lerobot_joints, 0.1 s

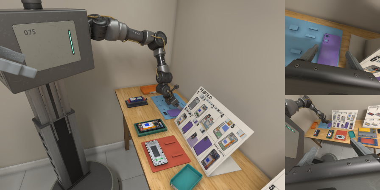R joints 81 60 -34 140 -65 30 -69, 368 -167 590, 10 81 -57, 99 -14 -3, 110. L joints 62 67 -123 90 -18 -51 -19, 407 643 71, 36 55 -76, 84 -55 0, 89. Torso joints 917. Base. Camera 805 -266 719, -54 67 -51, 77 64 2
{"right_j1.pos": 81.1, "right_j2.pos": 59.7, "right_j3.pos": -33.6, "right_j4.pos": 139.8, "right_j5.pos": -64.6, "right_j6.pos": 30.0, "right_j7.pos": -68.6, "right_grip.pos": 100, "left_j1.pos": 61.7, "left_j2.pos": 66.7, "left_j3.pos": -123.1, "left_j4.pos": 90.4, "left_j5.pos": -18.1, "left_j6.pos": -50.8, "left_j7.pos": -19.1, "left_grip.pos": 81, "t1.pos": 916.7, "forward.pos": 0.0, "left.pos": 0.0, "turn_left.pos": 0.0}

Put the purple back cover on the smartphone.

{"right_j1.pos": 81.3, "right_j2.pos": 59.8, "right_j3.pos": -33.5, "right_j4.pos": 139.7, "right_j5.pos": -64.6, "right_j6.pos": 30.2, "right_j7.pos": -68.5, "right_grip.pos": 100, "left_j1.pos": 57.1, "left_j2.pos": 65.2, "left_j3.pos": -121.2, "left_j4.pos": 85.7, "left_j5.pos": -13.2, "left_j6.pos": -49.4, "left_j7.pos": -22.1, "left_grip.pos": 81, "t1.pos": 914.9, "forward.pos": 0.0, "left.pos": 0.0, "turn_left.pos": 0.0}
